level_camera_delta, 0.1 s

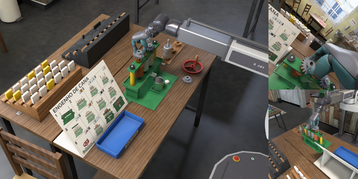R 21 1030 1331, 0 100 0, -86 0 51, 22, tips 15 27 122, 25 64 123, 7 64 122, -8 29 64, -17 31 56. Base. Camera 1324, 0 70 71, 100 0 0

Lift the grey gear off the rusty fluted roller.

R501496489500500500485t503526490i497486496m499488494r500500498l500500501 B500500500
